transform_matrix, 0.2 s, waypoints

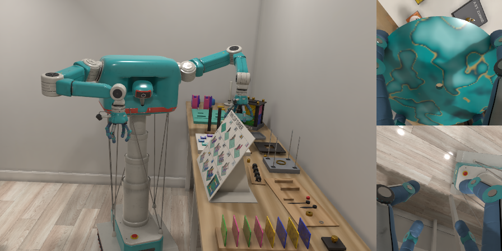R 410 -196 127, 0 0 -100, -78 62 0, 67, tips 0 -40 123, 41 0 123, 0 40 123, -40 0 123. L 309 493 166, 0 0 -100, -14 -99 0, 126, tips 0 78 119, 78 0 120, 0 -78 119, -78 0 120. Base. Camera 1932 -505 665, -88 38 -29, 38 92 6
right matrix: -0.624 -0.781 0.004 0.410 -0.781 0.624 0.004 -0.196 -0.006 -0.001 -1.000 0.127; gripper: 0.067; thumb: 0.000 -0.040 0.123; index: 0.041 0.000 0.123; middle: 0.000 0.040 0.123; ring: -0.040 0.000 0.123
left matrix: 0.990 -0.142 0.000 0.309 -0.142 -0.990 -0.002 0.493 0.001 0.002 -1.000 0.166; gripper: 0.126; thumb: 0.000 0.078 0.119; index: 0.078 0.000 0.120; middle: 0.000 -0.078 0.119; ring: -0.078 0.000 0.120
base: 0.000 0.000 0.000

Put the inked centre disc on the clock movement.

right index: 0.040 0.000 0.123
left matrix: 0.976 -0.219 -0.001 0.304 -0.219 -0.976 -0.002 0.441 0.000 0.002 -1.000 0.135; thumb: 0.000 0.063 0.124; index: 0.036 -0.001 0.128; middle: 0.000 -0.045 0.127; ring: -0.037 -0.001 0.128
